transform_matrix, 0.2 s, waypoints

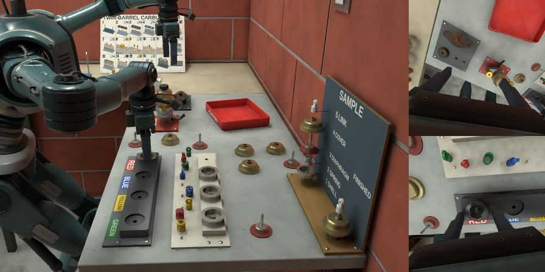R 311 -266 49, 0 1 -100, -9 -100 -1, 61. L 466 120 205, 0 0 -100, 0 -100 0, 110. Base. Camera 186 -1189 504, 27 87 -41, 96 -29 0
right matrix: 0.996 -0.093 0.001 0.311 -0.093 -0.996 0.011 -0.266 0.000 -0.011 -1.000 0.049; gripper: 0.061
left matrix: 1.000 0.001 0.000 0.466 0.001 -1.000 0.000 0.120 0.000 0.000 -1.000 0.205; gripper: 0.110
base: 0.000 0.000 0.000

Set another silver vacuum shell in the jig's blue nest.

right matrix: 0.994 -0.110 0.001 0.321 -0.110 -0.994 0.010 -0.275 0.000 -0.010 -1.000 0.062; gripper: 0.062
left matrix: 1.000 0.001 0.000 0.465 0.001 -1.000 0.000 0.120 0.000 0.000 -1.000 0.205
